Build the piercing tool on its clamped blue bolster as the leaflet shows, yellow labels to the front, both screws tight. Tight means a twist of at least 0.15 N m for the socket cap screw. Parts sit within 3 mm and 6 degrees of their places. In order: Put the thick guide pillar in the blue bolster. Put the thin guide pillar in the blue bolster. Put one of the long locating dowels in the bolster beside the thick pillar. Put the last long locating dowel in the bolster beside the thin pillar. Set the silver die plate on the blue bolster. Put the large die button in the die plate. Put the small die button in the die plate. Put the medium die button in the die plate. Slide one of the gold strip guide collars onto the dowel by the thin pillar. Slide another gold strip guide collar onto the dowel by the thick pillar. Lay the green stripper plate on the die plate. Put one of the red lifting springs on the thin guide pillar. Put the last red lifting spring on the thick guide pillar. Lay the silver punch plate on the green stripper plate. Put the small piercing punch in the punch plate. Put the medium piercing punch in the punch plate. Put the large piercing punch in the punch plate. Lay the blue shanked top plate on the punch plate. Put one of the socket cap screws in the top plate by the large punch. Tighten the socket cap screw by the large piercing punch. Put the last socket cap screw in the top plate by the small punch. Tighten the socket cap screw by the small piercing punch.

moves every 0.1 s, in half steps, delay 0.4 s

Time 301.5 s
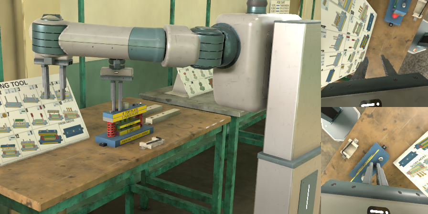C514 R457616673500600500401500513012e534552709 L404594626500600500598500481049e425530544

hold
R504498498500500500510 L504498500498490501500
R504496498500500500508 L504498500498478501500
R503484501 L503496501500456500500
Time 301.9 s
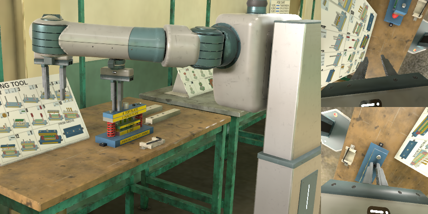C514 R457616674500600500405500532012e534553709 L404594627500600500598500481049e425530544

R503468501501498502500 L502496499501434502500e499496507
R506456499501486502500 L502496499501414502500
R512452496501470502500 L504498498500402500500
R520458494504442503500 L504498500500396500500
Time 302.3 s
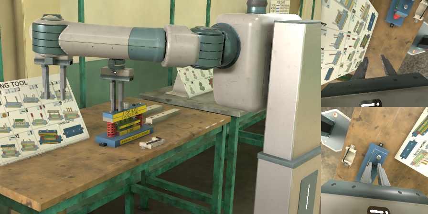C514 R457616673500600500405500532020e534553709 L405594627500600500599500488049e425530544

R523470493506418503500 L503498501500400500500e500496504
R529482492509400504500 L503498501500414500500
R531492491509390504500 L503496501500430500500
R533496490511388503500 L504498500500450500500
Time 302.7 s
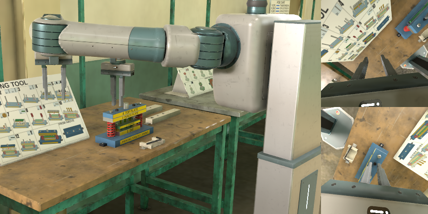C514 R458610673500600500403499523020e534550710 L404594626500600500594500534049e425529544

R533500490513386503500 L503498501500466500500
R532502488513386500500 L502498499500478500500
R533504490515386499500 L502498499500486500500
R533506490517386498500
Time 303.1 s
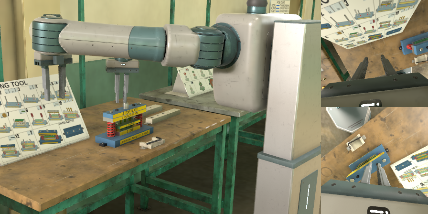C514 R461607672496600504405497470020e536546713 L404594626500600500569500572049e425529544

R533506490517384498500
R533508490518386495500 L504496500
R533508490520386494500
R533510490521386493500
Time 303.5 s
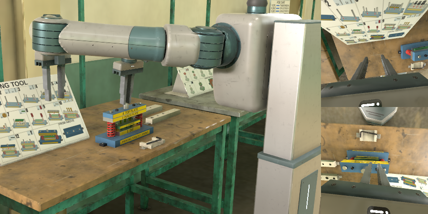C514 R466607670492599508441501420020e539544716 L404594626500600500559500581049e425529544

R532508488521386493500
R533510490523388493500
R533510490524388490500
R533512490526388489500
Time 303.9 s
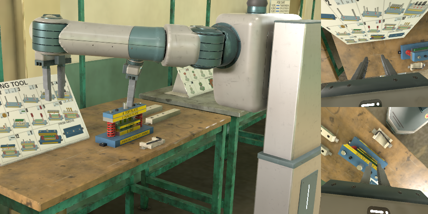C514 R471609669487599512500512401020e541542718 L404594626500600500559500581049e425529544

R533510490528388488500
R533510490528390488500
R533512490528390485500
R533512490530390484500
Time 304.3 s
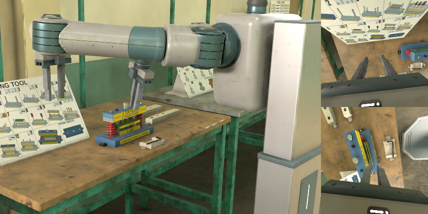C514 R475611667483597515558522422020e543539720 L404594626500600500559500581049e425529544

R532512488532390483500
R532514488532390483500
R533514490534392483500
R533514490536392482500
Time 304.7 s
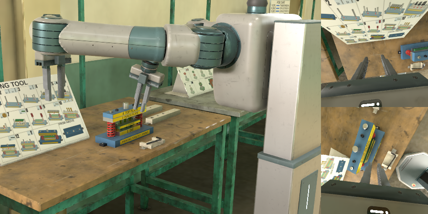C514 R480613665479596519593525473020e543535720 L404594626500600500559500581049e425529544

R533516490536392479500e487460484
R533516490536394479500e484458479
R533518490538394478500e480458474
R531518491540396477500e478460471
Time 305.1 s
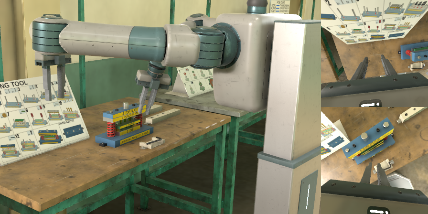C514 R485615663475594523592516535020e542530719 L404594626500600500559500581049e425529544

R533522490540396477500e475462465
R533524490541398474500
R533524490543398473500
R533528490543398473500
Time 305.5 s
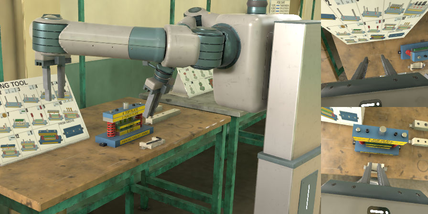C514 R490618662471592526557495582020e540523716 L404594626500600500559500581049e425529544

R530532489544400473500
R531540491544404473500
R529546492541412474500e460502449
R526552493534428478500e471540470
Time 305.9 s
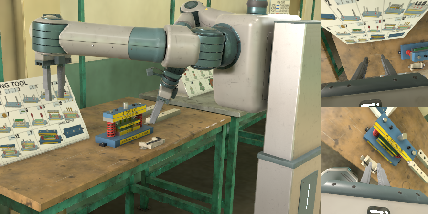C514 R494622660468590530502469595020e535517710 L404594626500600500559500581049e425529544

R520552494524448485500e483562493
R512542498513470491500e497566511
R506530499507486496500e502556517
Re505540513
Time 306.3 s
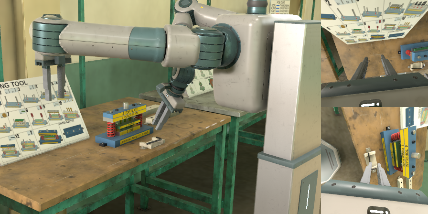C514 R498629658464587533451453573020e529514701 L404594626500600500559500581049e425529544

hold
hold
hold
hold
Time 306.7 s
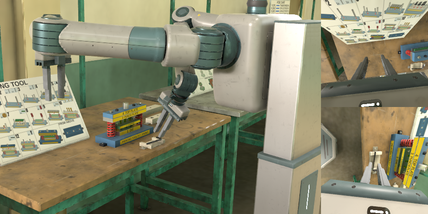C514 R500636658463587533436450559020e527523701 L404594627500600500559500581049e425529544

hold
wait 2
L505496502
hold
hold
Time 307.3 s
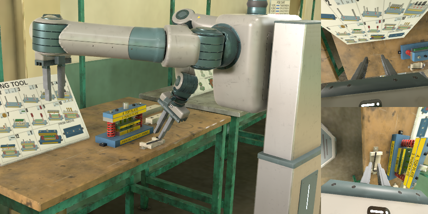C514 R500636658463587534436450558020e527526702 L404594626500600500559500581049e425529544

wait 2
R499508503500500500495
R495520507
R490532512
R487538514500502500500
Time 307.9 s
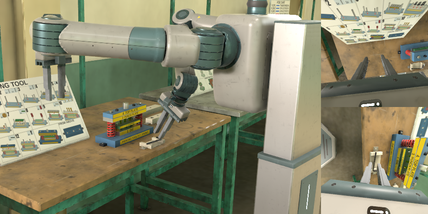C514 R500636658463587534436450558020e527526702 L405594627500600500559500581049e425529544

R489534513
R490528512
R493518508 L502498499
R497512506
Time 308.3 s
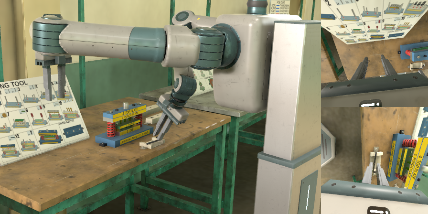C514 R499640659463587534436450558015e527528702 L405594627500600500559500581049e425529544

R499506503
hold
hold
hold
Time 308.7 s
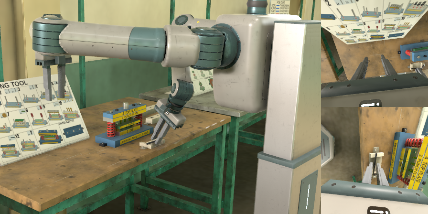C514 R497644661464587534437450559015e527532703 L405594627500600500559500581049e425529544

R502498499500500500485
hold
hold
hold
R503496501
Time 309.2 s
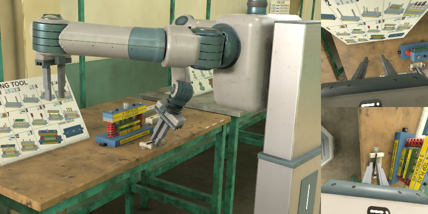C514 R497645661463587534437450559015e527532703 L404594627500600500559500581049e425529544

R503484501
R503464501
R501428502497502504500
R499396507494506505500
R491376518482516514500
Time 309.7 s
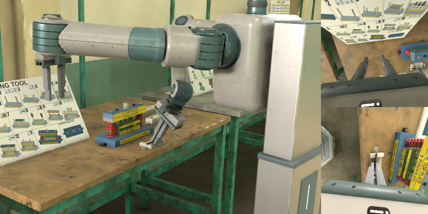C514 R496645661464587534436450559005e527532703 L404594627500600500559500581049e425529544

R483372532468528521500
R472384546455542530500
R466398556441550535500
R462414560433556537500
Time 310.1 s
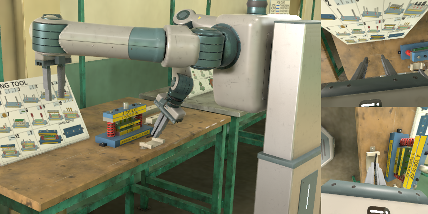C514 R496636661463587533438450560005e529525704 L404594627500600500559500581049e425529544

R459426564428558535500
R458436567423560533500
R455444570419560531500
R456450572417560527500e648570572
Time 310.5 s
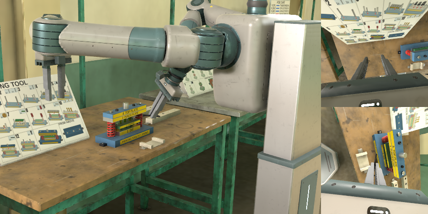C514 R492617667457587523458458580005e546514720 L405594627500600500559500581049e425529544

R456454572414560525500e631568554
R456456572411558519500e615564539
R456460572409556516500
R455464575406552510500
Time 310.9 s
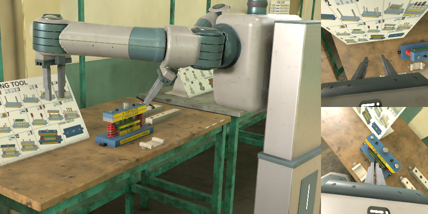C514 R485607677445584503493492599005e572521738 L404594627500600500559500581049e425529544

R457470574404550507500
R457482574403546505500e551574507
R460494570409542502500e538602500
R467514558424532501500e522604495
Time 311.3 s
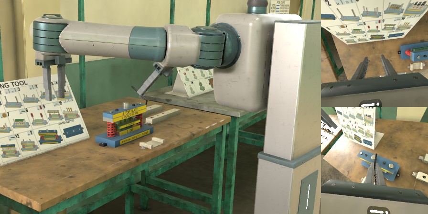C514 R478600689435574484523540589005e591531745 L405594627500600500559500581049e425529544

R477530543444524500500e513596491
R488534524466514500500e504570491
R494528510e498548492
R498516501494502501500e493526495
